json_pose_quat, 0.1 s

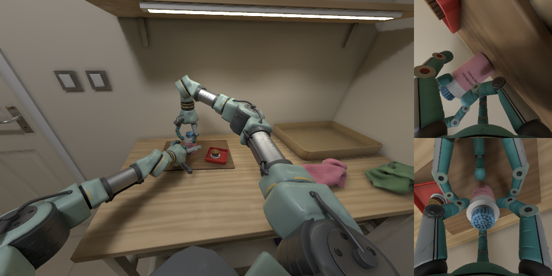R 604 -367 97, 0 0 -100, 100 -6 0, 55, tips 0 -36 146, 31 18 147, -31 17 146. L 584 -336 38, 44 -79 -43, -21 37 -90, 91, tips 0 -27 98, 58 -33 147, -58 -34 147. Base. Head -39 31. Camera 97 -61 454, 66 -54 -52, -63 -77 0
{"right": {"position": [0.604, -0.367, 0.097], "rotation": [0.000, -0.730, -0.684, 0.000], "gripper": 0.055, "thumb": [0.000, -0.036, 0.146], "index": [0.031, 0.018, 0.147], "middle": [-0.031, 0.017, 0.146]}, "left": {"position": [0.584, -0.336, 0.038], "rotation": [0.136, -0.215, 0.816, -0.518], "gripper": 0.091, "thumb": [0.000, -0.027, 0.098], "index": [0.058, -0.033, 0.147], "middle": [-0.058, -0.034, 0.147]}, "base": [0.000, 0.000, 0.000], "head": [-0.685, 0.545]}

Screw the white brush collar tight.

{"right": {"position": [0.604, -0.366, 0.107], "rotation": [0.001, -0.724, -0.690, 0.000], "gripper": 0.060, "thumb": [0.000, -0.039, 0.146], "index": [0.034, 0.019, 0.147], "middle": [-0.034, 0.018, 0.146]}, "left": {"position": [0.561, -0.291, 0.075], "rotation": [0.124, -0.193, 0.820, -0.525], "gripper": 0.092, "thumb": [0.000, -0.028, 0.100], "index": [0.059, -0.033, 0.147], "middle": [-0.059, -0.034, 0.147]}}
